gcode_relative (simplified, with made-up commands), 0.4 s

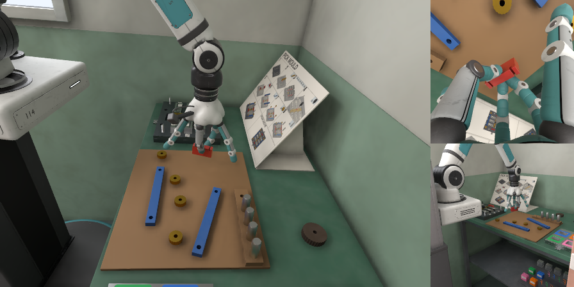R 545 67 92, 0 0 -100, 13 99 0, 9, tips 0 -14 146, 96 -31 143, 7 10 145, -6 10 146, -92 -30 144. Base. Camera 601 -517 502, -3 83 -56, 99 9 8

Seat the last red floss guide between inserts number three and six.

G91 G1 X-52.0 Y83.3 Z5.6 A0.1 B-0.1 C-23.3 S0.0
